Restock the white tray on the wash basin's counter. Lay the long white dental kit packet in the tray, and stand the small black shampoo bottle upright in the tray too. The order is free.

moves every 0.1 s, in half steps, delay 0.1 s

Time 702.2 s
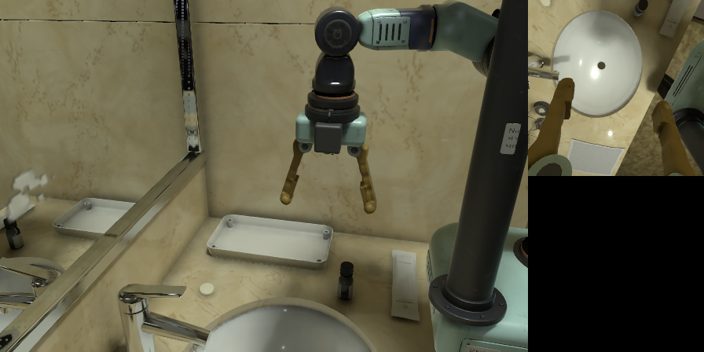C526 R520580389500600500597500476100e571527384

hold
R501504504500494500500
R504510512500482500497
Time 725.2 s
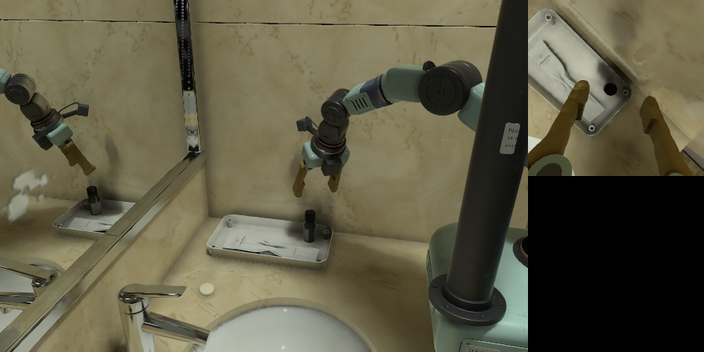C526 R526614469488591539596501529072e567545414

R521468476
R511486489
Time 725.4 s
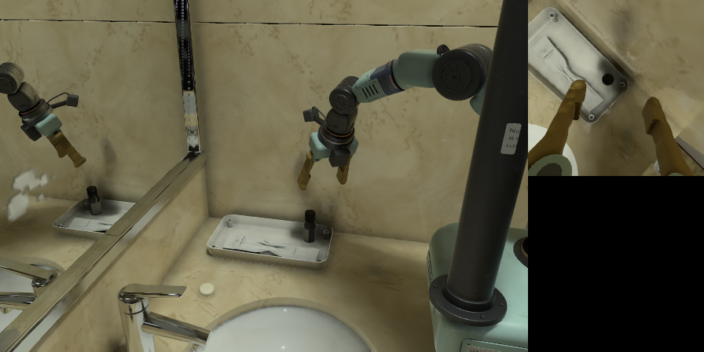C526 R529609466488591539596500529075e570539411

R503496498
hold
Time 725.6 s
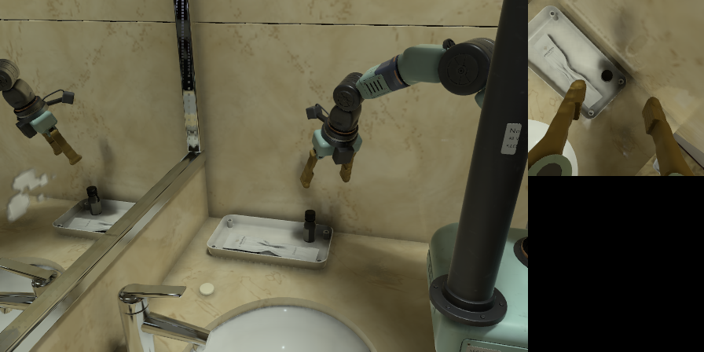C526 R529608465488591539596500529075e571537410

hold
hold
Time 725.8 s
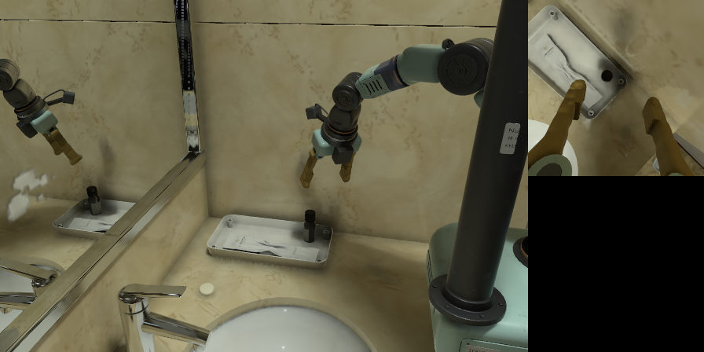C526 R529608466489591539596500528075e571537410

hold
hold
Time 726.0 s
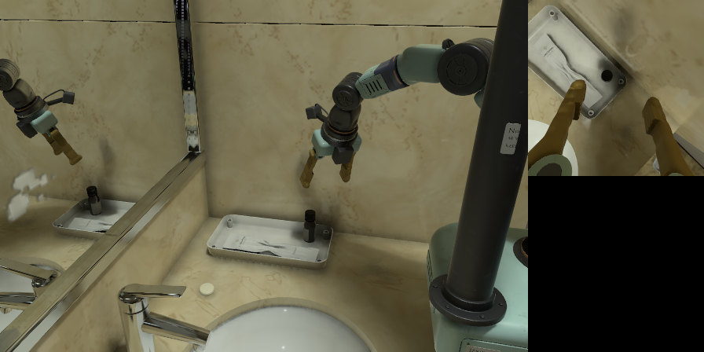C526 R529608465489592539596500528075e571537410

hold
hold
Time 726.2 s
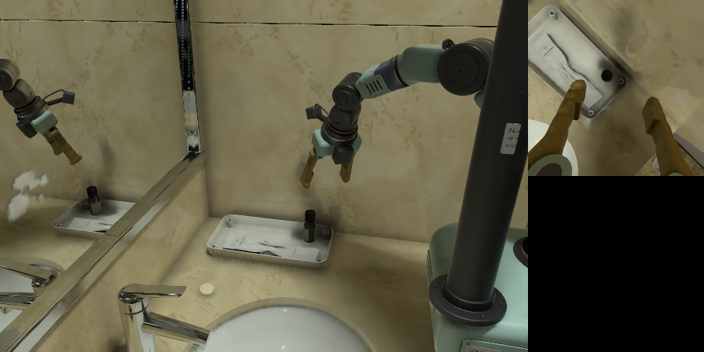C526 R529608465489592539596500528075e571537410

hold
hold
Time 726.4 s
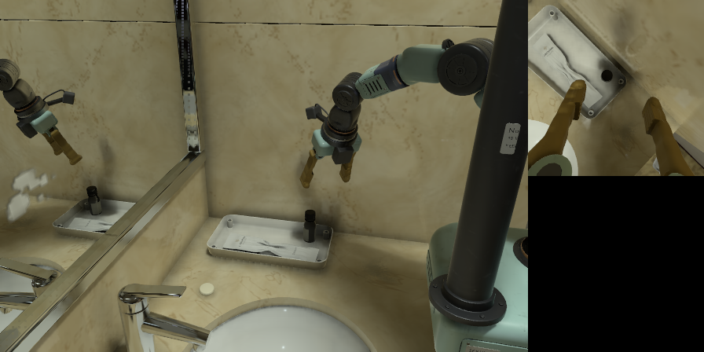C526 R529608465489592539596500528075e571537410

done
